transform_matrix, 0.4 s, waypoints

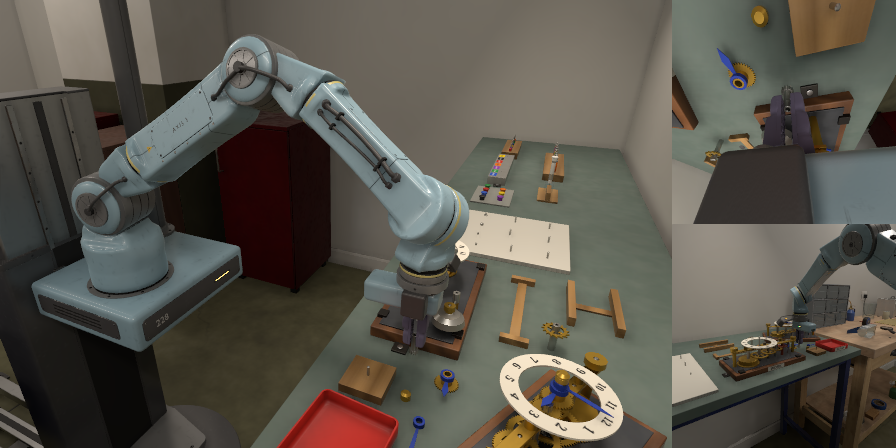R 673 -21 55, 1 -1 -100, -100 1 -1, 7. Base. Camera 781 -530 461, -39 83 -41, 91 42 0
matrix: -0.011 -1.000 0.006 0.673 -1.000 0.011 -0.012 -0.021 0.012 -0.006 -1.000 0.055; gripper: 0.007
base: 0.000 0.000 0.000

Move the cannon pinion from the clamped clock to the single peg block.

matrix: -0.003 -1.000 0.004 0.674 -1.000 0.003 -0.016 -0.028 0.016 -0.004 -1.000 0.030; gripper: 0.000
